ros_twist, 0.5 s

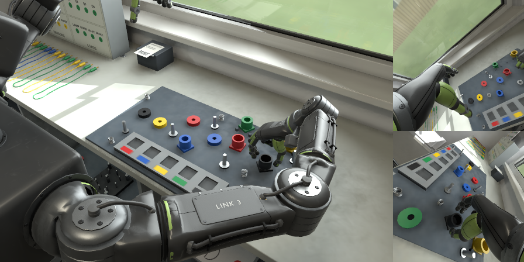R 565 -232 48, -1 0 -100, 0 100 0, 50, tips 15 15 124, 23 80 125, 6 80 125, -10 40 66, -21 39 60. L 491 84 425, 0 0 -100, -100 0 0, 96, tips 15 12 123, 21 -106 124, 4 -106 125, -13 -107 122, -28 -104 102. Base. Camera -62 -485 709, 59 48 -65, 61 -79 -2

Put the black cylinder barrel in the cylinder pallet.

right_twist: {linear: {x: -0.001, y: 0.001, z: -0.015}, angular: {x: 0.00, y: 0.00, z: 0.00}}
right_gripper: {position: 0.051}
right_thumb: {thumb_x: 0.000, thumb_y: 0.000, thumb_z: 0.000}
right_index: {index_x: 0.000, index_y: 0.000, index_z: 0.000}
right_middle: {middle_x: 0.000, middle_y: 0.000, middle_z: 0.000}
right_ring: {ring_x: 0.000, ring_y: 0.000, ring_z: 0.000}
right_little: {little_x: 0.000, little_y: 0.000, little_z: 0.000}
left_twist: {linear: {x: 0.000, y: 0.000, z: 0.000}, angular: {x: 0.00, y: 0.00, z: 0.00}}
left_gripper: {position: 0.096}
left_thumb: {thumb_x: 0.000, thumb_y: 0.000, thumb_z: 0.000}
left_index: {index_x: 0.000, index_y: 0.000, index_z: 0.000}
left_middle: {middle_x: 0.000, middle_y: 0.000, middle_z: 0.000}
left_ring: {ring_x: 0.000, ring_y: 0.000, ring_z: 0.000}
left_little: {little_x: 0.000, little_y: 0.000, little_z: 0.000}
cmd_vel: {linear: {x: 0.000, y: 0.000}, angular: {z: 0.000}}
